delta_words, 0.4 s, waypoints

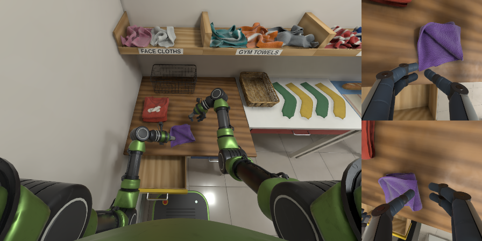R 97 762 498, -20 98 3, 95 18 26, 28, tips 0 -23 146, 12 22 147, -12 22 146. L -77 776 356, 21 93 29, 98 -21 -4, 11, tips 0 13 143, 12 -15 145, -12 -14 145. Base. Head 0 57. Camera 1639, 0 84 54, 100 0 0

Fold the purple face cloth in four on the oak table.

R left 38 down 70 near 10 tipnear 5 ccw 5 tipleft 11 open 1t500500500i500500500m500500500 L right 15 down 76 away 5 tipnear 11 ccw 5 tipleft 4 open 11t500507502i500495501m500495501 B500500500 E500500
